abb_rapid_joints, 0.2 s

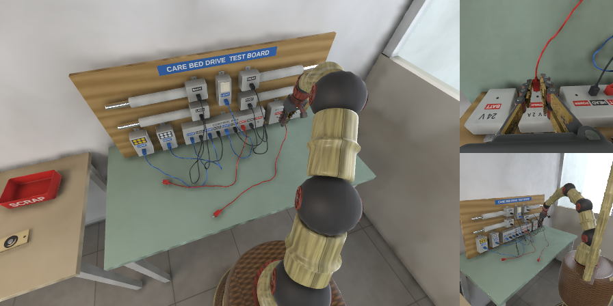R joints 31 34 21 69 11 44 -39, 696 -363 915, 25 1 -97, 0 100 1, 17. Torso joints 164. Base. Head -19 52. Camera 46 164 1652, 58 -20 -79, -32 -95 0
MoveAbsJ [31.5,33.5,20.9,69.4,11.2,44.3,-38.8], vmax, fine, tool0;
g_MoveTo 16.9;
Set_torso [164.4];
Set_base [0.0,0.0,0.0];
Set_head [-19.0,51.9];

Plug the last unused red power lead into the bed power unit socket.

MoveAbsJ [31.0,35.4,20.8,67.8,11.5,43.4,-38.6], vmax, fine, tool0;
g_MoveTo 0.1;
Set_base [0.2,0.0,0.0];
